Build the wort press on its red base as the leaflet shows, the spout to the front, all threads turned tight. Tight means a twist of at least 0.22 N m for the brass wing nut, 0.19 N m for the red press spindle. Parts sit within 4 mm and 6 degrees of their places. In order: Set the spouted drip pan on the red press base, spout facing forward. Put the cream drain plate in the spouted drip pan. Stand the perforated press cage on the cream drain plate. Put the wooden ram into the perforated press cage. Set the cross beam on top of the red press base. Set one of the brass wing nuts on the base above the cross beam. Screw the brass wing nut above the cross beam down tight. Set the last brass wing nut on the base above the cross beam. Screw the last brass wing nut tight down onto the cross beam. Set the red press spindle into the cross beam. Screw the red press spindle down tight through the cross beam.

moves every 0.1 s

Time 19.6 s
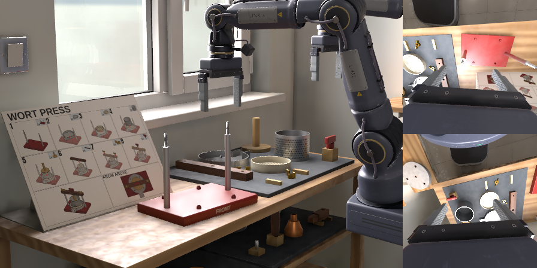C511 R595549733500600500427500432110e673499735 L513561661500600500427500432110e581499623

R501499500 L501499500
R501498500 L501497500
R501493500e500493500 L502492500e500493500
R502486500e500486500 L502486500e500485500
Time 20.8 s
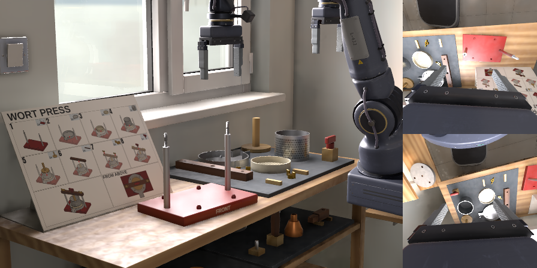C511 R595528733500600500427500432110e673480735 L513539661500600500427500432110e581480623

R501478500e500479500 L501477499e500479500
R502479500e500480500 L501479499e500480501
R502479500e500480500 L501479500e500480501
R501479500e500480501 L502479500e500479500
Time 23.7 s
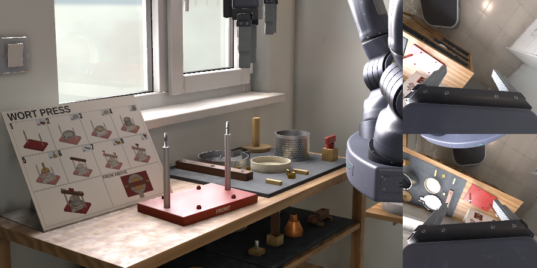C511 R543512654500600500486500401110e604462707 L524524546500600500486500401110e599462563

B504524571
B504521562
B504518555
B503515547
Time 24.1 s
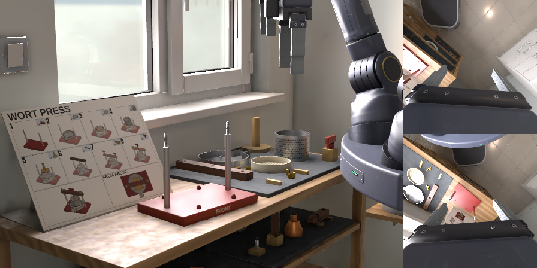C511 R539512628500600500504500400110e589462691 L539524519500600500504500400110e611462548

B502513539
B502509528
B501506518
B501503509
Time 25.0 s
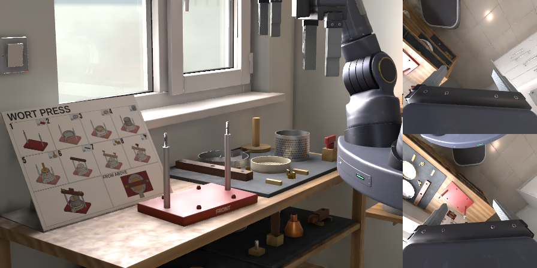C511 R538512618500600500511500401110e583462682 L548524508500600500512500401110e619462542

R498497513500502500460
R494505526500504500460
R492516536500506500500
R490524543500507500460
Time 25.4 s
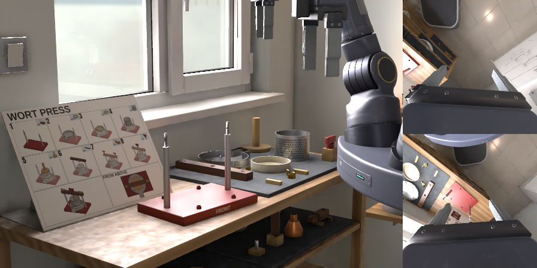C511 R536515627500600500506500400085e586461687 L547524508500600500512500401110e618462542

R489528545500507500460
R489532545500507500460
R490533545500507500460
R490532544500507501471
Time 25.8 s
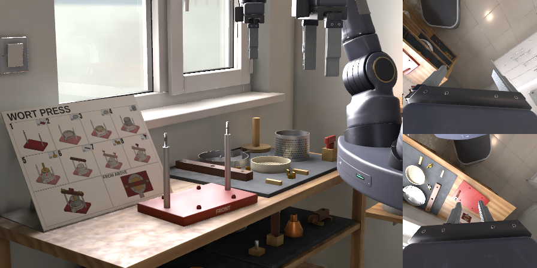C511 R531528646501600500495500400033e591461695 L547524509500600500512500401110e618462542

R489533545500508501500
R489533543500507500500
R489532543500507500500
R489533544500507500500
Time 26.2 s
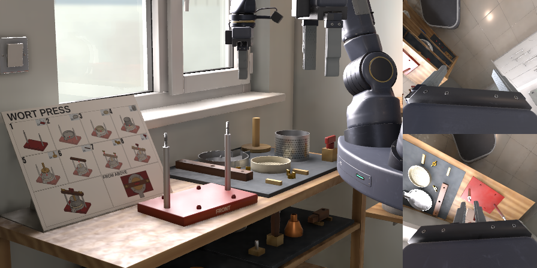C511 R526543664500600499485500401018e593462698 L547524509500600500512500401110e618462542

R490533544501507500500
R490534544501507501500
R490533543500507501500
R489532543500507500500
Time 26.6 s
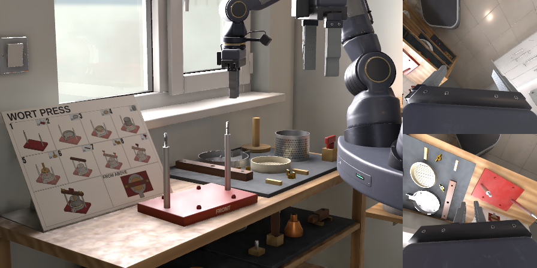C511 R521557683500600500474500403018e589463700 L547524509500600500512500401110e618462542

R489533544500508500500
R489533542500508501500
R490533542500507501500
R490534543501507500500
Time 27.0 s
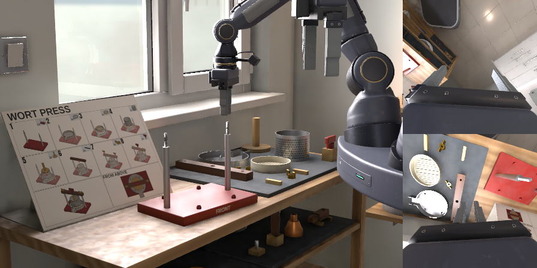C511 R516572701500600499464499407018e580468703 L547524509500600500512500401110e618462542

R489533543501507500500
R489534543500507501500
R489534543500507501500
R490534541500507501500
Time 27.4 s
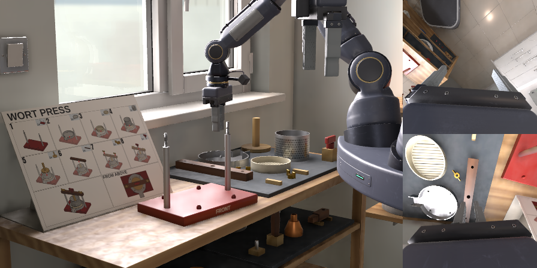C511 R511587720500600500454500411018e569476708 L547524509500600500512500401110e619462542

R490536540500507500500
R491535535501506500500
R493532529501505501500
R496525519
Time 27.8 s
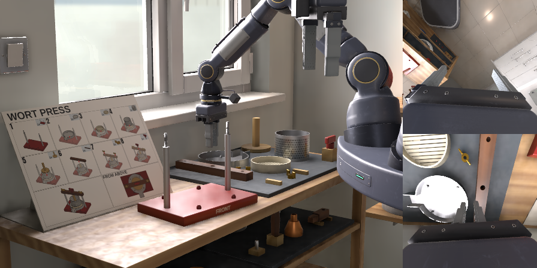C511 R507602735501600500446500416018e560489715 L547524509500600500512500401110e619462542

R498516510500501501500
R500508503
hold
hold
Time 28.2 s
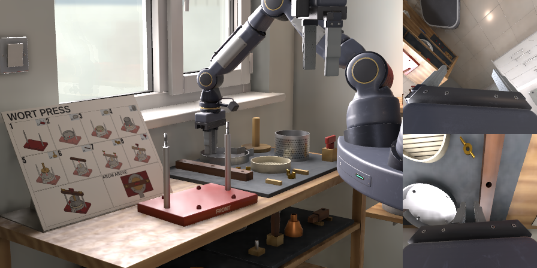C511 R507607738500600500446500416018e558492717 L547524509500600500512500401110e619462542

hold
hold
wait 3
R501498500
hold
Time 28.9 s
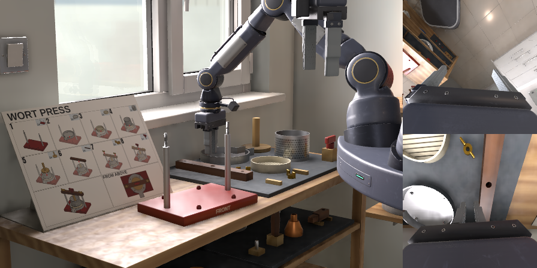C511 R507607738500600500446500416018e558492717 L547524509500600500512500401110e619462542

hold
hold
R501495502500501500510
R502490507
R503484518500501500500
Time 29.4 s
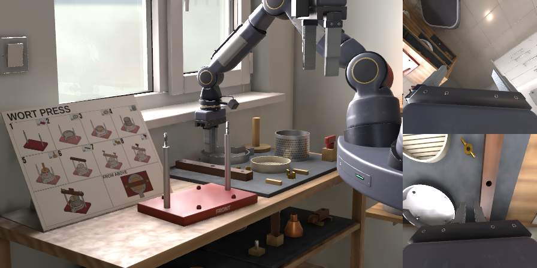C511 R507605739500600500445500417018e559491717 L547524509500600500512500401110e619462542

R504482528500501500500
R504494531500501500500
R503510527500501500500
R502516517500501500500
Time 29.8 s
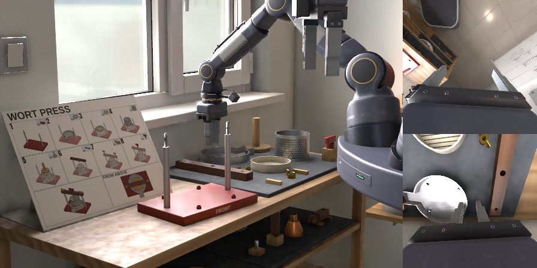C511 R508603751500600500444500417028e560493721 L548523509500600500512500401110e619462542

R501513506
R501506500
hold
hold
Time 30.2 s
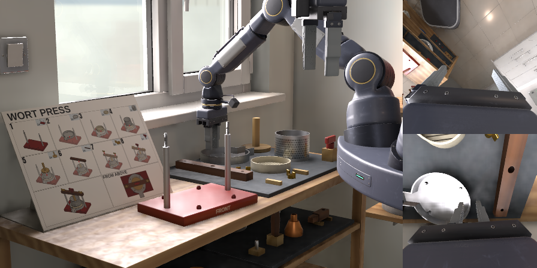C511 R508606752500600500443500418028e559496723 L547524509500600500512500401110e619462542

hold
R500506500
R499512501
R499518501
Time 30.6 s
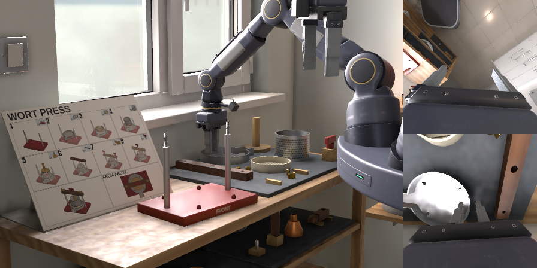C511 R508610753500600500443500418028e558498723 L547524509500600500512500401110e619462542

R499519501
R500518500
R501514500
R501507500
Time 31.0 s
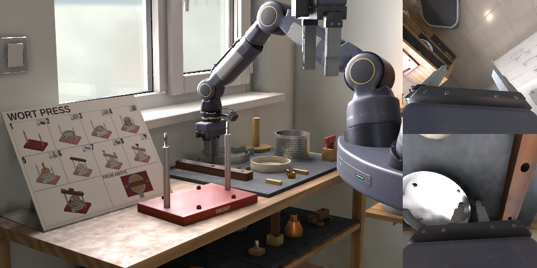C511 R508617753500600500443500418028e556503724 L547524509500600500512500401110e619462542

R501502499
R501499499
R501499499500500500472
R501499500
hold
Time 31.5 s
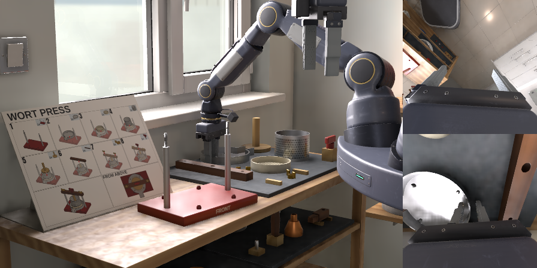C511 R508618753500600500443500418028e556503724 L547523509500600500512500401110e619462542

hold
hold
hold
hold
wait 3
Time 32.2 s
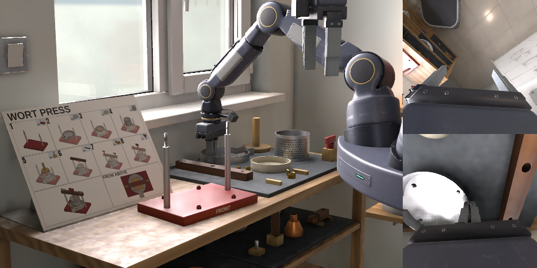C511 R508618753500600500443500418004e556503724 L547523509500600500512500401110e619462542

R504494497
R508488494
R516481488e513478497
R523475483
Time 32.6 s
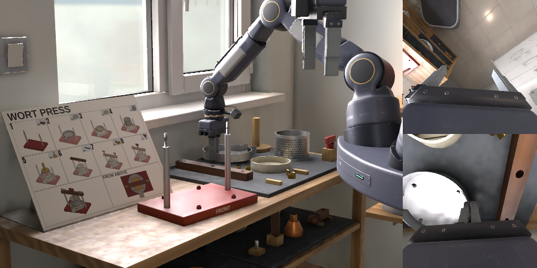C511 R511614750500600499443499418004e559498724 L547523509500600500512500401110e619462542

R522469482501501499500
R514464481501503499500
R502459477500508499500
R492456471500513499500
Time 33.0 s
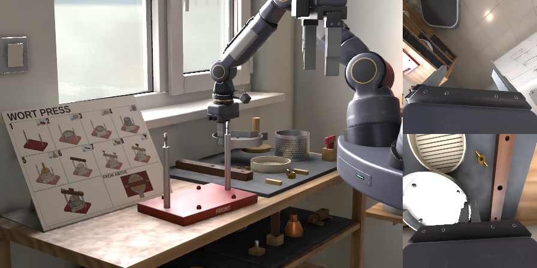C511 R516599741500600500438499421004e566485718 L548523509500600500512500401110e619462542

R486457465501517499500
R484461460501519500500
R483465457500520500500
R483468457500520500500
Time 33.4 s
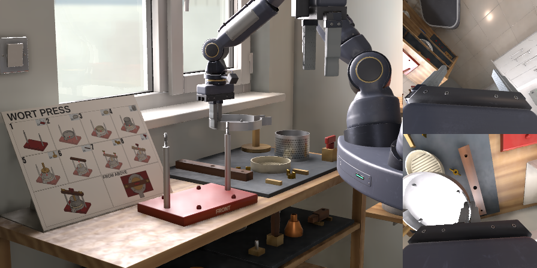C511 R510583725500600500419500441004e569476707 L547524509500600500512500401110e619462542

R482469455500522500500
R482470455500522499500
R482471454500522499500
R483472455501522500500
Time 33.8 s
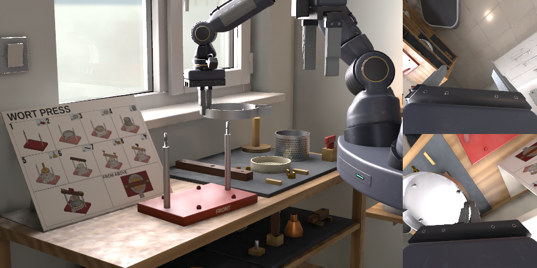C511 R501570706500600500405500470004e568472697 L547524509500600500512500401110e619462542

R482471453501522500500
R482472454500522500500
R481474453500523500500
R481477453500523500500
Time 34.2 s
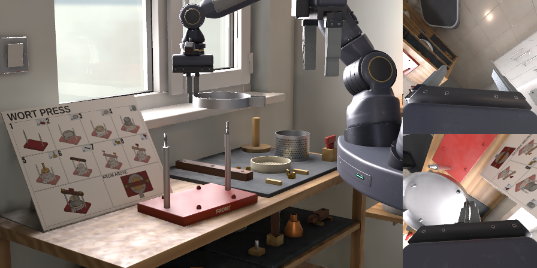C511 R493559685500600500400500504004e566471687 L547524509500600500512500401110e619462542

R481484452500523499500
R481493450500524500500
R482510453500522500500
R485527461500519500500
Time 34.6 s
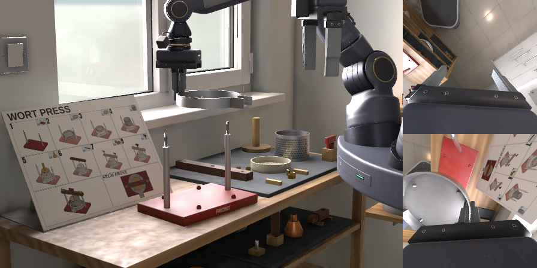C511 R485555667500600500406500534004e559475674 L547524509500600500512500401110e619462542

R489541473499514500500
R494551483499509500500
R498554493e480522495
R500556497499501499500
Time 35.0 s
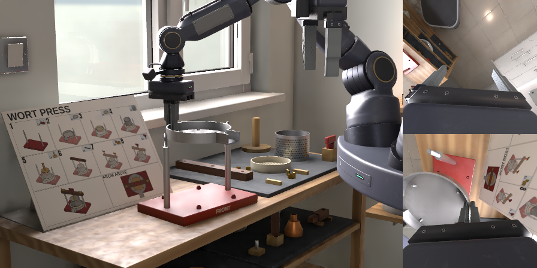C511 R480577655500600501414499551004e550483667 L547524509500600500512500401110e619462542

R501555500
R502555501
R502548501
R502540501
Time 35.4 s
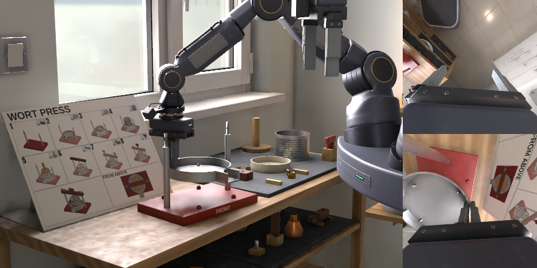C511 R480598655500600500414500551004e542494665 L547524509500600500512500401110e619462542

R502529501
R501518501
R501507501
hold
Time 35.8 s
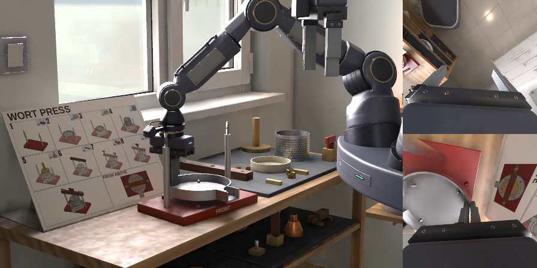C511 R480610655500600500414500551004e539499665 L547524509500600500512500401110e619462542

hold
R501498500
R501499500
R501501500
R500502500499500499500
